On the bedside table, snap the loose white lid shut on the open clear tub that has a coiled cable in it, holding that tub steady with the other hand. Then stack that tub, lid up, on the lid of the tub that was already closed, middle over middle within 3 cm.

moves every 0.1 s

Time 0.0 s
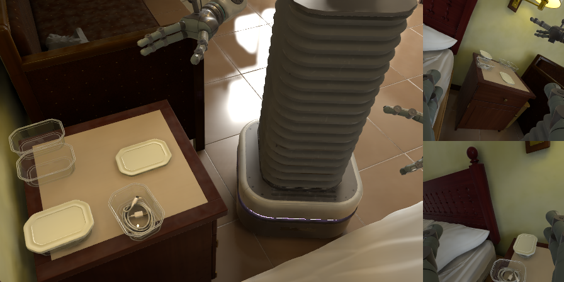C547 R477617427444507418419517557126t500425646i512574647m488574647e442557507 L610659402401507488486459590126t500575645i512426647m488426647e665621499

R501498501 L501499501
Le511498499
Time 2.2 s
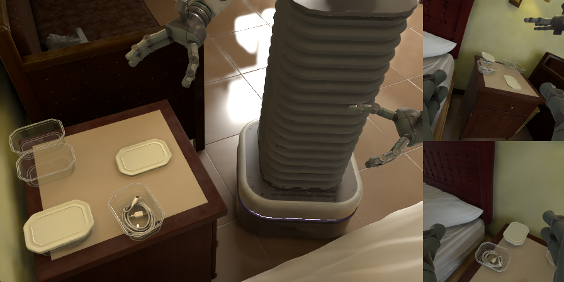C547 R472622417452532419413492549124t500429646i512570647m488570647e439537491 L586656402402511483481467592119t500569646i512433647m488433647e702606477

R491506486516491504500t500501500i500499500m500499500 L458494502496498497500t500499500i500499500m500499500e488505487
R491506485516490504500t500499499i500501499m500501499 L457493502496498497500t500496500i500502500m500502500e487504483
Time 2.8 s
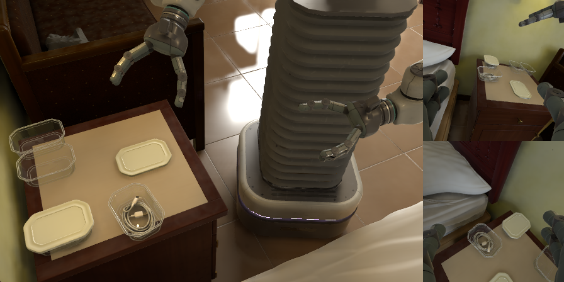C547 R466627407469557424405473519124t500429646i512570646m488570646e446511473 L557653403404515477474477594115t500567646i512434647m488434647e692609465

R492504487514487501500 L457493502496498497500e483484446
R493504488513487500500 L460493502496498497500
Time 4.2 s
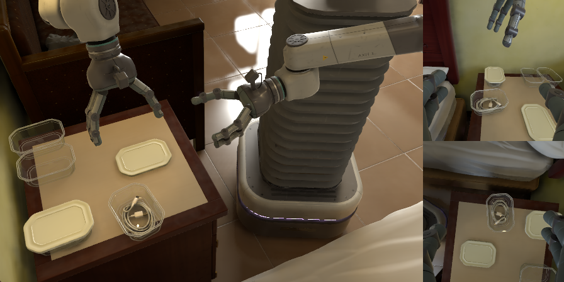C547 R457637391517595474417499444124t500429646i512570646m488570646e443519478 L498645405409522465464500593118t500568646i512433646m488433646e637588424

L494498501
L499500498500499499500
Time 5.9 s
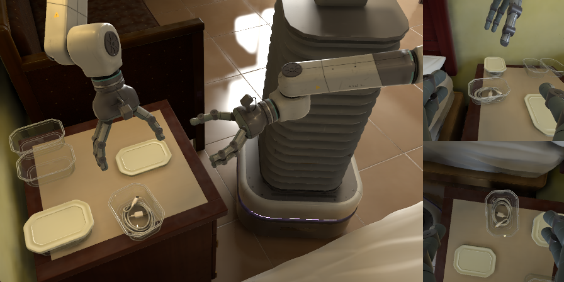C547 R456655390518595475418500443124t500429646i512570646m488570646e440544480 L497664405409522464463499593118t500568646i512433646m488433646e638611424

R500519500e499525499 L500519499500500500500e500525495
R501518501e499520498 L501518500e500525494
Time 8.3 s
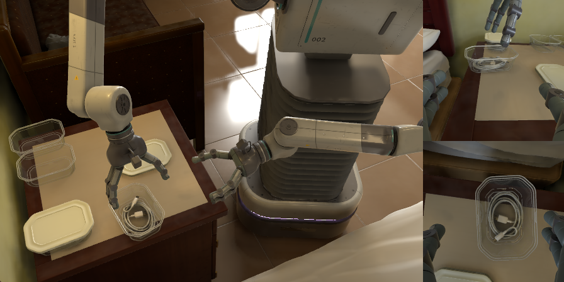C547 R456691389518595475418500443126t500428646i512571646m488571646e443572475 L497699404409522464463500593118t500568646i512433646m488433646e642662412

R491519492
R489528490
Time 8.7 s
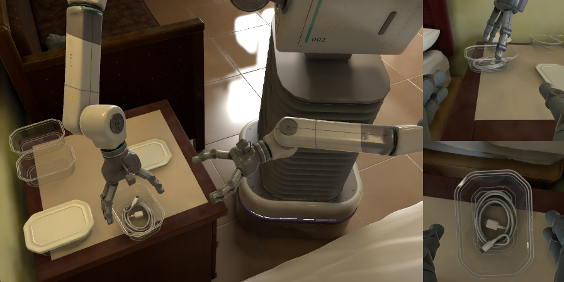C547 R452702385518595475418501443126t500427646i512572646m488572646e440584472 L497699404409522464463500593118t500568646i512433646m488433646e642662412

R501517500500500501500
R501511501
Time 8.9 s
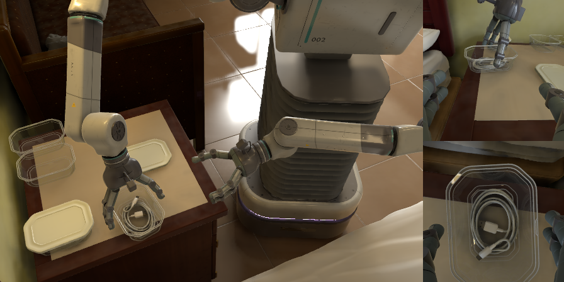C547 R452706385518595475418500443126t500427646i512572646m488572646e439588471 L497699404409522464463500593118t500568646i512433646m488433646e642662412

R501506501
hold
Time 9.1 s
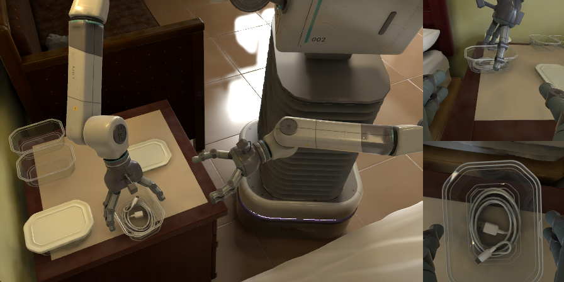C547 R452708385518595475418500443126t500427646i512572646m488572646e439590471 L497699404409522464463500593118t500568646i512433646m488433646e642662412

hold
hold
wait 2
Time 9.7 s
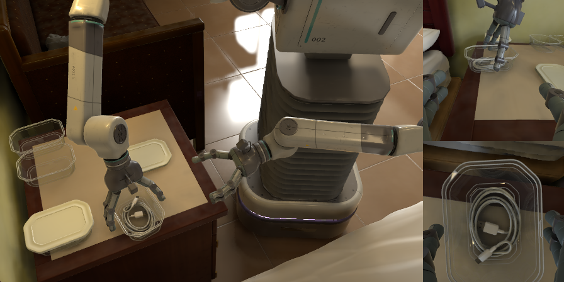C547 R452708385517595475418500443126t500427646i512572646m488572646e439590471 L497699404409522464463500593118t500568646i512433646m488433646e642662412

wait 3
Rt500505500i500495500m500495500
Ri500494500m500494500
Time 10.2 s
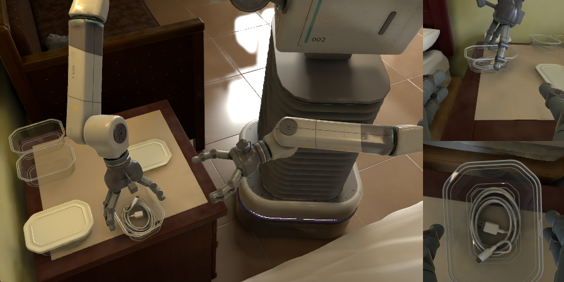C547 R452708385517595475418500443126t500428646i512571646m488571646e439589471 L497699404409522464463500593118t500568646i512433646m488433646e642662412

Rt500505500i500494500m500494500
Rt500503500i500495500m500495500
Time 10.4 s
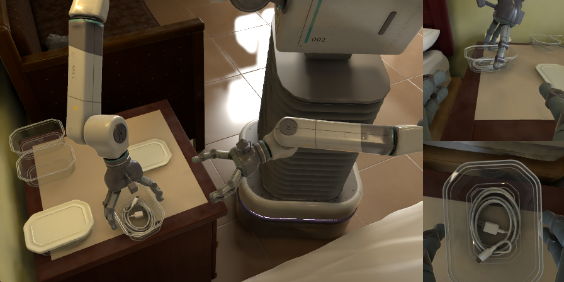C547 R452708385517595475418500443116t500432646i512566646m488566646e439589471 L497699404409522464463500593118t500568646i512433646m488433646e642662412

Rt500503500i500495500m500495500
Ri500495500m500495500
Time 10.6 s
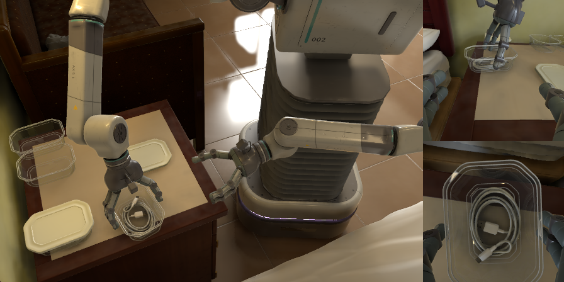C547 R452708385517595475418500443110t500435646i512562647m488562647e439589471 L497699404409522464463500593118t500568646i512433646m488433646e642662412

Rt500503500i500495500m500495500
Rt500503500i500495500m500495500
Rt500503500i500495500m500495500
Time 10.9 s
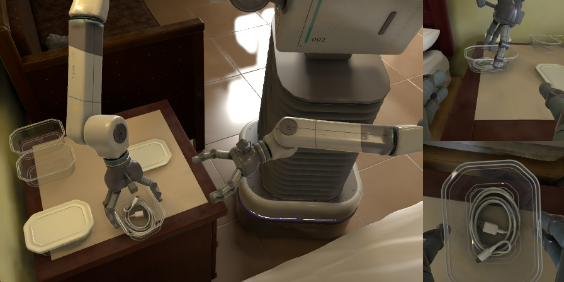C547 R452708385517595475418500443105t500436646i512559646m488558646e439589471 L497699404409522464463500593118t500568646i512433646m488433646e642662412

Rt500499500i500500501m500495500
Ri500501500m500494500
Rt500502500i500497500m500499500
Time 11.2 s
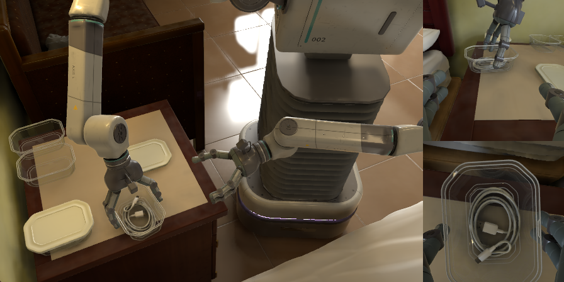C547 R452708385518595475418500443106t500434646i512560647m488555646e439589471 L497699404409522464463500593118t500568646i512433646m488433646e642662412

Rt500508501i500494501m500498501
Rt500511502i500493501m500497501
R501497501t500509501m500495501
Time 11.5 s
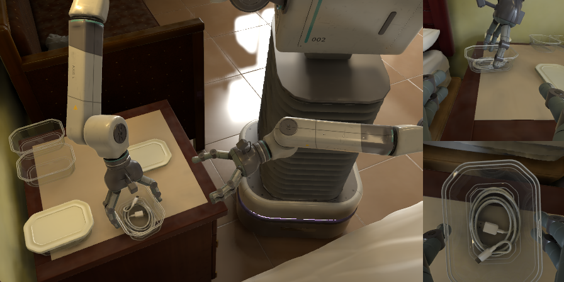C547 R452708385518595475418500443103t500437646i512558647m488556647e439589471 L497699404409522464463500593118t500568646i512433646m488433646e642662412

R501494501t500508501i500492501m500493501
R501490501
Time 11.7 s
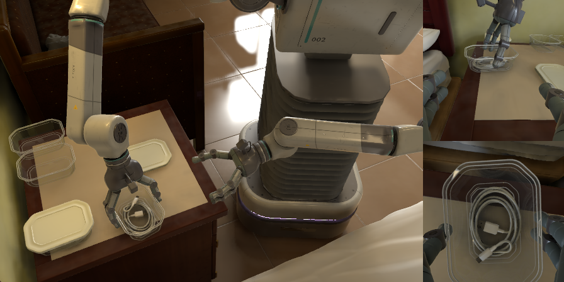C547 R452707385517595475418500443102t500438646i512558647m488556647e439589471 L497699404409522464463500593118t500568646i512433646m488433646e642662412

R501486501
R501486501
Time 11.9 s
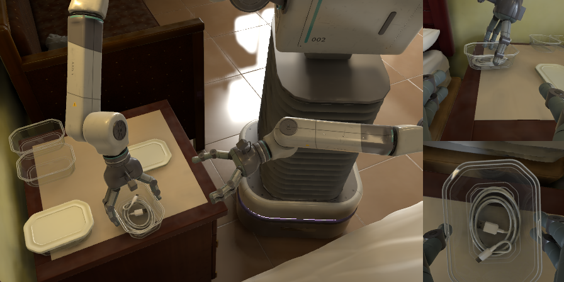C547 R452705385517595475418500443101t500438646i512558647m488555647e439586471 L497699404409522464463500593118t500568646i512433646m488433646e642662412

R500491501
hold
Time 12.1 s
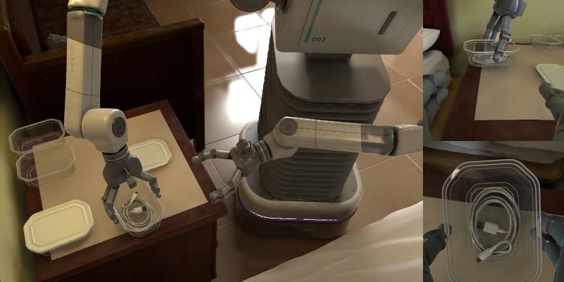C547 R452703385517595475418500443101t500438646i512558647m488555647e439585472 L497699404409522464463500593118t500568646i512433646m488433646e642662412

hold
hold
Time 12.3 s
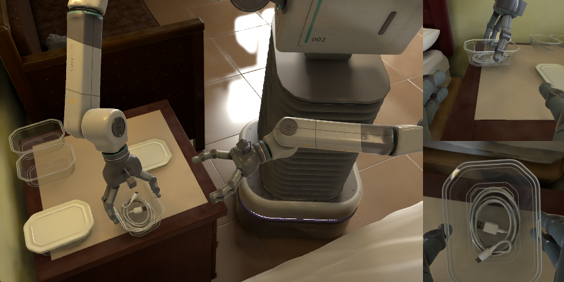C547 R452703385517595475418500443101t500438646i512558647m488555647e439585472 L497699404409522464463500593118t500568646i512433646m488433646e642662412

R503498502500506500500
R505498503500512500500
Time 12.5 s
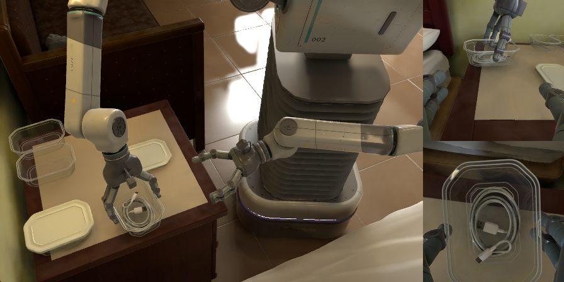C547 R452703385517595474416500446101t500438646i512558647m488555647e440584471 L497699404409522464463500593118t500568646i512433646m488433646e642662412

R507497505500516500500
R508497506500518500500
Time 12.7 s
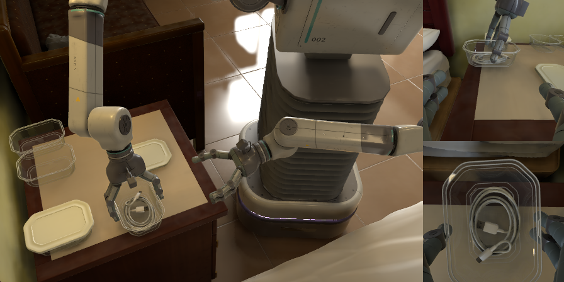C547 R454703386514595473410500456101t500438646i512558647m488555647e440582471 L497699404409522464463500593118t500568646i512433646m488433646e642662412

R508498505500519500500
R508499505500519500500
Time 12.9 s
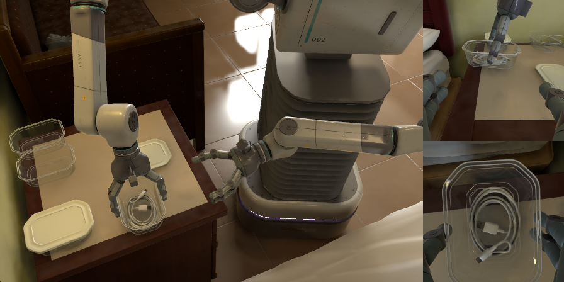C547 R455703387510595471405500469101t500438646i512558647m488555647e441579469 L497699404409522464463500593118t500568646i512433646m488433646e642662412

R508498505500519500500
R508498506500520500500e506484480
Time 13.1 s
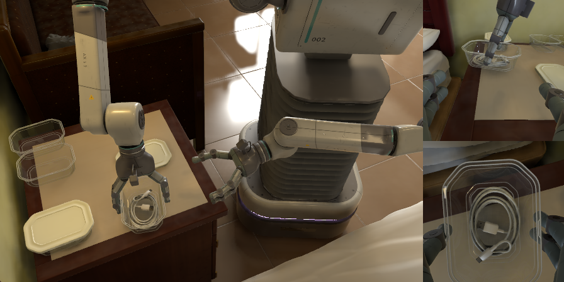C547 R457703388505595470401500483101t500438646i512558647m488555647e442576467 L497699404409522464463500593118t500568646i512433646m488433646e642662412

R508498506500520500500e508483476
R508498505500519500500e508486476
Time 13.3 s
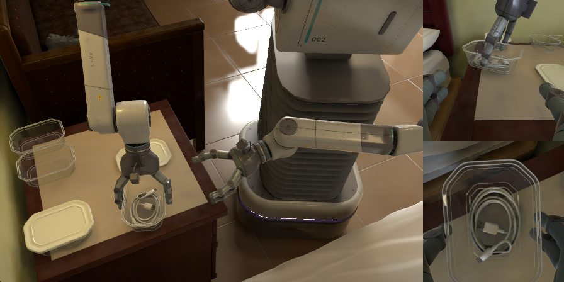C547 R458703389501595470400500498101t500438646i512558647m488555647e444571461 L497699404409522464463500593118t500568646i512433646m488433646e642662412

R508498504500519500500e506491481
R509497505500520500500e502499491
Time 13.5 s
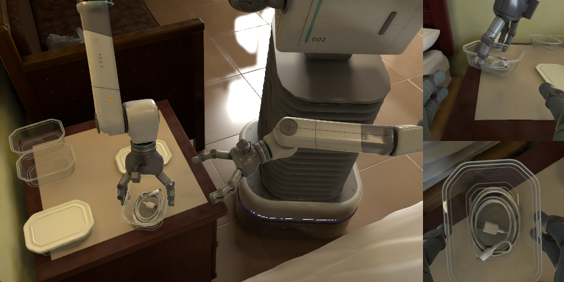C547 R460703390496595470401500512101t500438646i512558647m488555647e445568457 L497699404409522464463500593118t500568646i512433646m488433646e642662412

R508498506500520500500
R508498505500520500500
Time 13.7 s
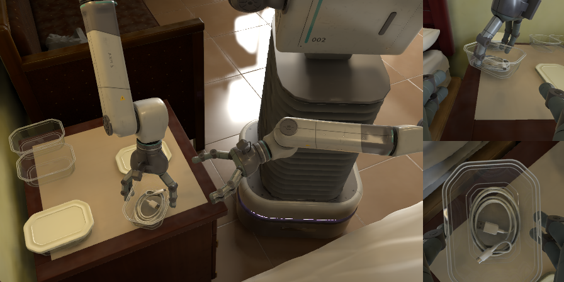C547 R461703391492595471403500526101t500438646i512557647m488555647e445569457 L497700404409522464463500593118t500568646i512433646m488433646e642663412

R508498505500520501500
R508498505500520501500
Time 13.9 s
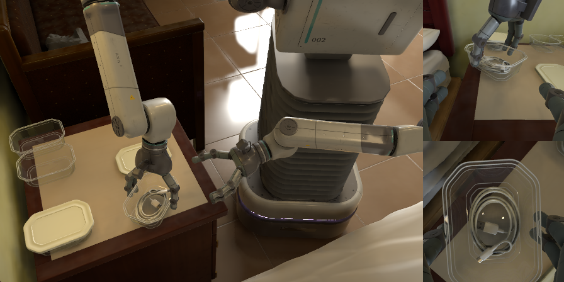C547 R463703392487595472409500541101t500438646i512557647m488555647e444572459 L497699404409522464463500593118t500568646i512433646m488433646e642663411

R508498505500519500500
R508498505500519500500
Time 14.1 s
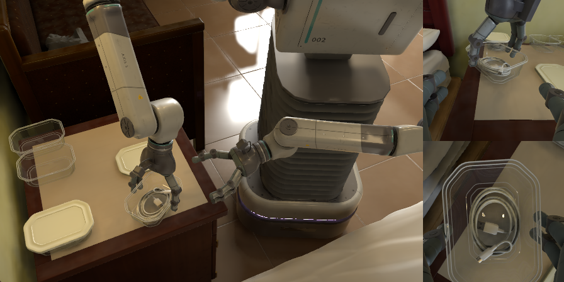C547 R464703393484595474415500553101t500438646i512557647m488555647e443575460 L497699404409522464463500593118t500568646i512433646m488433646e642663411

R508498505500520500500
R508498505500519500500
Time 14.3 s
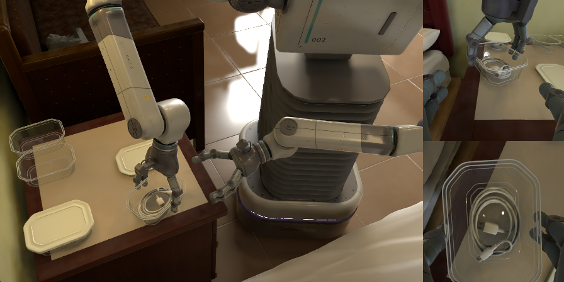C547 R466703394480595477425500566101t500438646i512557647m488555647e441579461 L497699404409522464463500593118t500568646i512433646m488433646e642663411

R508498504499519501500
R508499505500519501500
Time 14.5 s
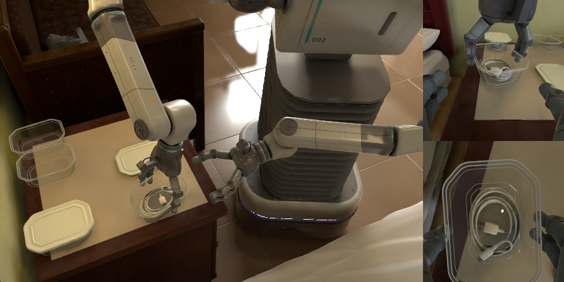C547 R467703394476595480435500576101t500438646i512557647m488555647e440583463 L497699404409522464463500593118t500568646i512433646m488433646e642662411

R507500505500519500500
R507501505500519500500
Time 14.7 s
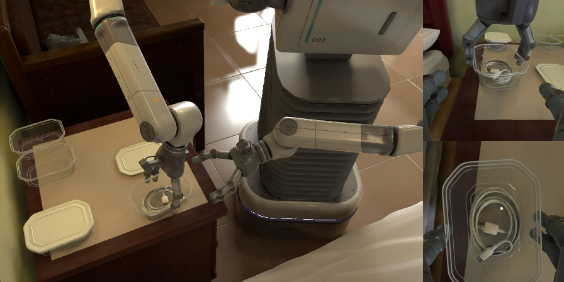C547 R469703395474595484447500585101t500438646i512557647m488555647e439590465 L497699404409522464463500593118t500568646i512433646m488433646e642662411

R506504505500516500500
R505507504500512500500
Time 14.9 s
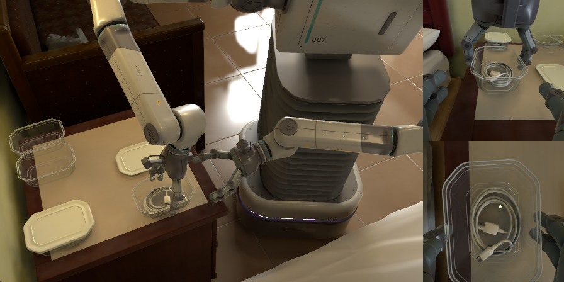C547 R470705396472595487458500591101t500438646i512557647m488555647e439598467 L497699404409522464463500593118t500568646i512433646m488433646e642662411

R503508502499507500500
R502508502
